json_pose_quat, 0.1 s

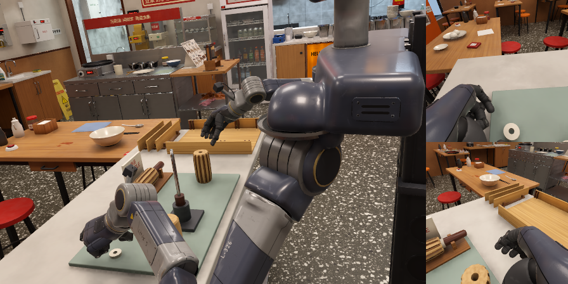R 514 -270 164, 39 41 -82, 72 -69 0, 76, tips 15 2 125, 21 92 126, 4 92 125, -12 93 122, -27 95 107. L 558 210 69, 24 -43 -87, -88 -48 -1, 28, tips 16 -18 106, 16 -77 107, 6 -44 74, -10 -40 66, -21 -39 60. Base. Camera -44 722 581, 45 -82 -36, -89 -44 -12
{"right": {"position": [0.514, -0.270, 0.164], "rotation": [0.116, -0.879, -0.373, -0.273], "gripper": 0.076, "thumb": [0.015, 0.002, 0.125], "index": [0.021, 0.092, 0.126], "middle": [0.004, 0.092, 0.125], "ring": [-0.012, 0.093, 0.122], "little": [-0.027, 0.095, 0.107]}, "left": {"position": [0.558, 0.210, 0.069], "rotation": [0.127, 0.831, -0.495, 0.219], "gripper": 0.028, "thumb": [0.016, -0.018, 0.106], "index": [0.016, -0.077, 0.107], "middle": [0.006, -0.044, 0.074], "ring": [-0.010, -0.040, 0.066], "little": [-0.021, -0.039, 0.060]}, "base": [0.000, 0.000, 0.000]}

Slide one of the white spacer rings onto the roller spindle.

{"right": {"gripper": 0.075, "thumb": [0.015, 0.002, 0.124], "middle": [0.004, 0.093, 0.125], "ring": [-0.013, 0.094, 0.122], "little": [-0.028, 0.095, 0.107]}, "left": {"position": [0.566, 0.203, 0.057], "rotation": [0.131, 0.834, -0.486, 0.227], "gripper": 0.027, "thumb": [0.016, -0.017, 0.106], "little": [-0.021, -0.039, 0.059]}}
